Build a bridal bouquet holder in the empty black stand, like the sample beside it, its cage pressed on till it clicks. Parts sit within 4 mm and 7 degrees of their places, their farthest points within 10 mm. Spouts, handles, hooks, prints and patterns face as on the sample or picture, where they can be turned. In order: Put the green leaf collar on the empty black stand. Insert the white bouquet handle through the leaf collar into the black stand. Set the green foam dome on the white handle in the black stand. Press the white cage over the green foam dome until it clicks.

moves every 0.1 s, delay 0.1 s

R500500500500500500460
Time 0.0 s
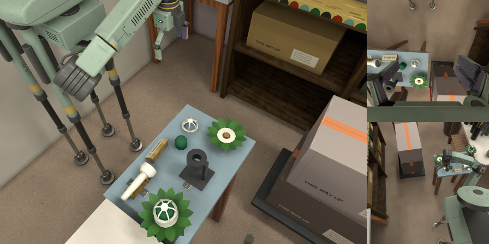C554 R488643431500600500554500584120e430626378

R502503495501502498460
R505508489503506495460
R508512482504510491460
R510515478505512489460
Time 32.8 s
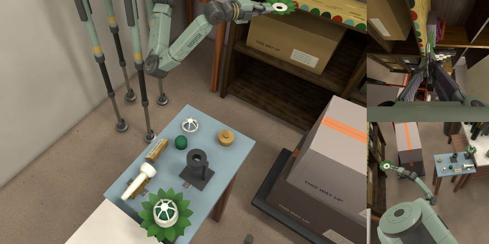C554 R586658511594513532512401505002e466716488

B497483490
B496479487
B495475485
B494472483
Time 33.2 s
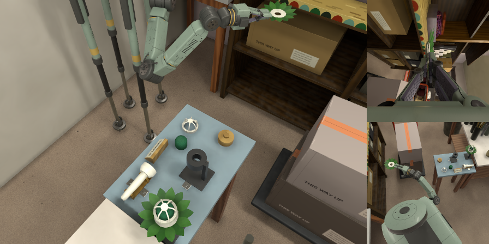C554 R581658498595513529512401504002e462716480

B493469481
B493467480
B492464478
B492461476
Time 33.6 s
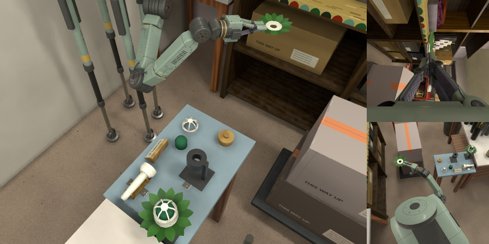C554 R571658476596513524513401504002e452716466

B491460475
B491458475
B491456474
B491456473
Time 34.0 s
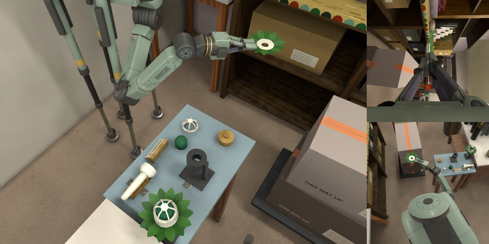C554 R557658448598513516513401503002e438716447

B490456473
B490456473
B490455473
B490455473
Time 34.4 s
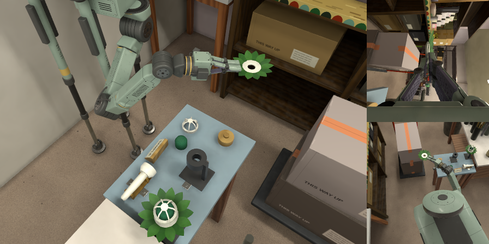C554 R540658420599513508513401502002e421716428

B491457474
B491458474
B491460475
B492462477
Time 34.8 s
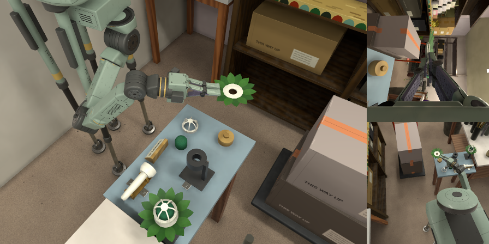C554 R521658393599513501513401500002e403716410

B492465479
B493468481
B494471482
B495474484
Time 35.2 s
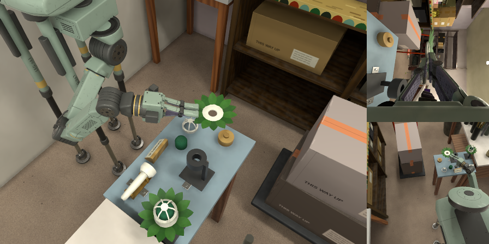C554 R504658373599513495513401500002e387716397

B496478486
B496482489
B497485491
B498489494
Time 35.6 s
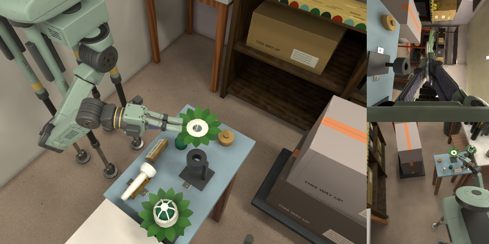C554 R493658361599513491513401499002e376716389

B499493496
hold
hold
hold
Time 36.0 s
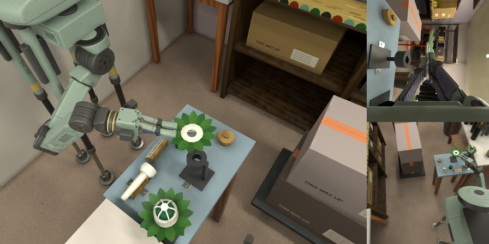C554 R490658358599513490513401499002e372716387

R502508492500494500500
R504515483501488501500
R506521477501484501500
R507523475501483501500
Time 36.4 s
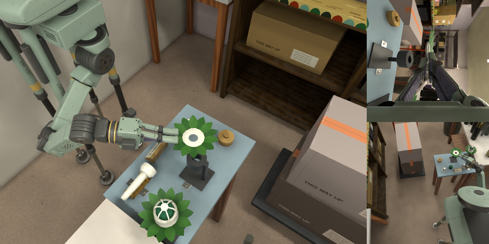C554 R492662354599514501514401500002e375717386

R507523475501483500500
R506520479501485500500
R503512487500491501500
R501504495500497501500
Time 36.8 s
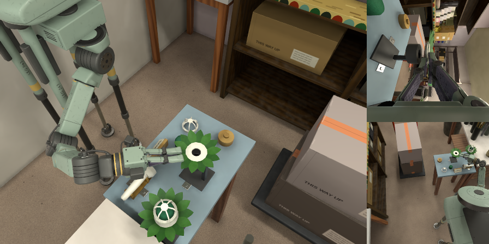C554 R494672344596514525514401501002e384718381

R500501499
hold
hold
hold
R500503500499500499500
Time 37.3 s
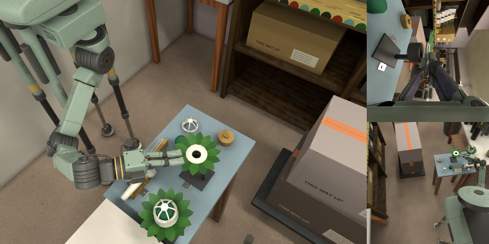C554 R494672343596514526514401502002e386717380

R500506500497500499500
R500509501
R500509501
R500507500
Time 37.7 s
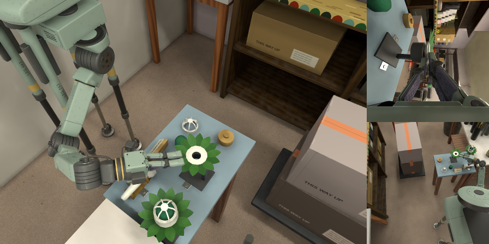C554 R494675344596514525513401504002e386719382

R500505499
hold
hold
hold
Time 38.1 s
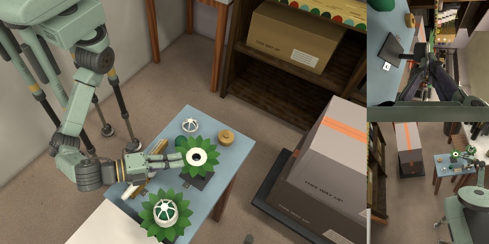C554 R494677344596514525513401504002e386720382

R500500500500500500514
hold
hold
hold
hold
